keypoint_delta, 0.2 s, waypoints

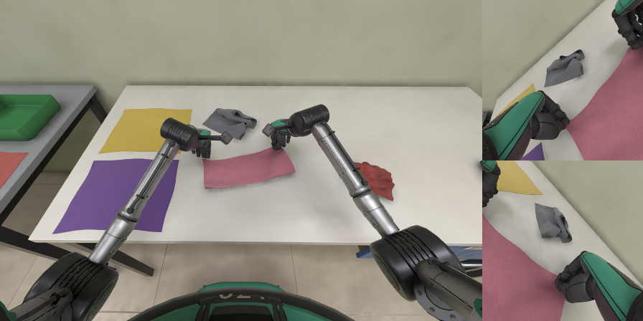R 122 515 459, 1 100 -4, -31 4 95, 0, tips 15 45 123, 22 49 125, 3 50 126, -13 47 121, -27 49 110. L -115 515 418, 0 100 -3, -7 -3 -100, 0, tips 11 -49 122, 20 -50 125, 3 -53 126, -13 -51 122, -27 -53 110. Base. Head 0 49. Camera 1359, 0 79 61, 100 0 0

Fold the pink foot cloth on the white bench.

R500500500500500500500500500t505533481i497479489m502488493r500500500l500500500 L500500500500500496500500504t507476487i500516493m501510495r500500500l500500500 B500500500
